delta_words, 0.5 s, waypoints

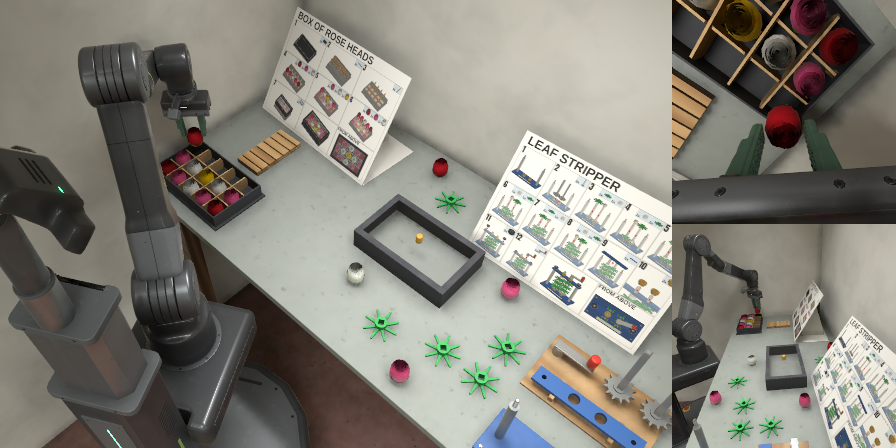R -368 1050 1188, 0 100 9, -100 0 -1, 40. Base. Camera 1151, 0 77 64, 100 0 0

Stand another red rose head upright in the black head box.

R down 38 close 4 B500500500
